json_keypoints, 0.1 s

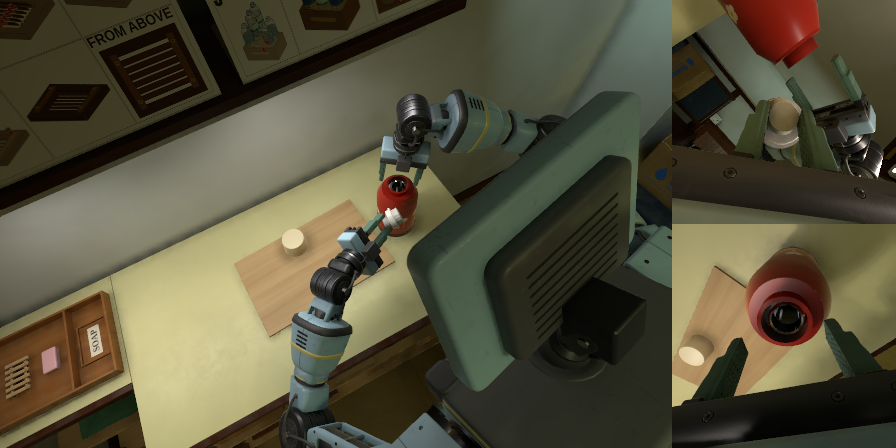R 575 -155 1037, 3 12 -99, -75 -65 -10, 78. L 501 -33 1036, 25 -95 -18, 66 3 75, 29. Base. Camera 177 263 1853, 43 -23 -87, -62 -78 -10
{"right": {"points": [571.1, -169.3, 1156.1, 611.5, -123.4, 1041.9, 538.3, -187.3, 1032.1]}, "left": {"points": [470.4, 80.7, 1057.9, 517.2, -32.4, 1054.4, 484.7, -33.9, 1017.1]}, "base": [0.0, 0.0, 0.000]}

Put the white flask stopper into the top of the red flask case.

{"right": {"points": [561.1, -177.8, 1166.0, 601.0, -116.1, 1059.3, 537.7, -187.7, 1039.0]}, "left": {"points": [470.2, 80.6, 1057.7, 507.5, -33.0, 1043.3, 494.1, -33.6, 1027.9]}}
